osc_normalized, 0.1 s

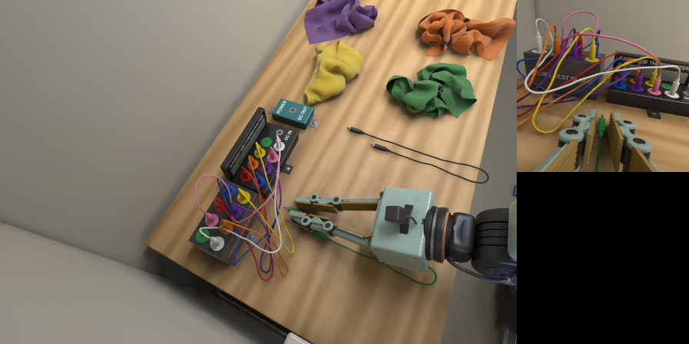R 918 350 25, 91 8 -41, 9 -100 -1, 20. Base. Camera 825 552 615, 34 -36 -87, -87 -47 -14

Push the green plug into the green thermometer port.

[0.000, 0.000, 0.000, 0.000, 0.000, 0.000, 0.98, 0.000, 0.000, 0.000]
